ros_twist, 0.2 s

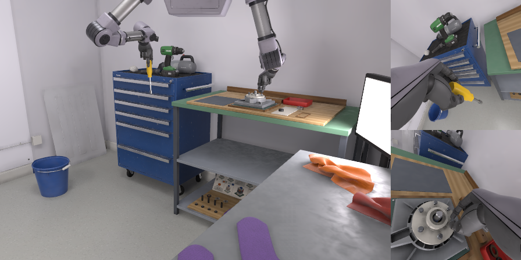R 436 -302 949, -3 10 -99, 90 43 2, 0, tips 15 37 124, 21 57 125, 5 45 65, -12 42 57, -28 39 52. L 321 361 1088, 0 0 -100, -98 -17 0, 20, tips 15 -28 124, 22 -63 125, 5 -62 125, -12 -43 56, -28 -40 50. Base. Camera -1446 -301 1243, 94 20 -29, 21 -98 1

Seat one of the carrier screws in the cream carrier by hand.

right_twist: {linear: {x: -0.003, y: 0.000, z: -0.001}, angular: {x: 0.00, y: 0.00, z: 0.00}}
right_gripper: {position: 0.000}
right_thumb: {thumb_x: 0.000, thumb_y: 0.000, thumb_z: 0.000}
right_index: {index_x: 0.000, index_y: 0.000, index_z: 0.000}
right_middle: {middle_x: 0.000, middle_y: 0.000, middle_z: 0.000}
right_ring: {ring_x: 0.000, ring_y: 0.000, ring_z: 0.000}
right_little: {little_x: 0.000, little_y: 0.000, little_z: 0.000}
left_twist: {linear: {x: 0.000, y: 0.000, z: 0.000}, angular: {x: 0.00, y: 0.00, z: 0.00}}
left_gripper: {position: 0.006}
left_thumb: {thumb_x: 0.000, thumb_y: 0.000, thumb_z: 0.000}
left_index: {index_x: 0.000, index_y: 0.000, index_z: 0.000}
left_middle: {middle_x: 0.000, middle_y: 0.000, middle_z: 0.000}
left_ring: {ring_x: 0.000, ring_y: 0.000, ring_z: 0.000}
left_little: {little_x: 0.000, little_y: 0.000, little_z: 0.000}
cmd_vel: {linear: {x: 0.000, y: 0.000}, angular: {z: 0.00}}
